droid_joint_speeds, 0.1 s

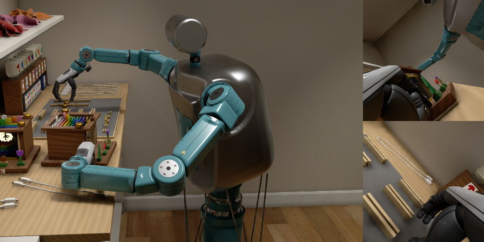R joints 134 87 -114 79 93 -59 -3, 528 -599 80, 0 0 -100, 100 -8 0, 35, tips 15 22 124, 24 72 125, 6 72 126. L joints 65 30 -50 69 140 -82 -87, 512 66 28, -24 -73 -64, 20 60 -77, 0, tips 21 -44 81, 17 -51 125, 6 -44 75. Torso joints 178. Base. Camera 705 1598 638, -30 -91 -30, -95 31 1

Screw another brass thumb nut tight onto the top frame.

[-0.42, -0.35, 0.02, -1.23, 0.86, 0.14, -1.11, 0.63, 0.000, 0.000, 0.000, 0.000, 0.000, 0.000, 0.000, 0.000, 0.000, 0.00, 0.00, 0.00, -0.01, 0.00, -0.01, 0.00, 1.00, 0.000, 0.000, 0.000, 0.000, 0.000, 0.000, 0.000, 0.000, 0.000, 0.000, 0.000, 0.000, 0.00]
